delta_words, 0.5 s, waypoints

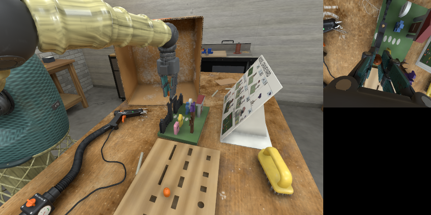R 12 296 632, -1 100 0, 91 0 -42, 17. Base. Camera 479, -4 51 86, 100 8 0

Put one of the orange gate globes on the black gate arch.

R right 22 up 21 away 62 ccw 1 close 8 B500500500
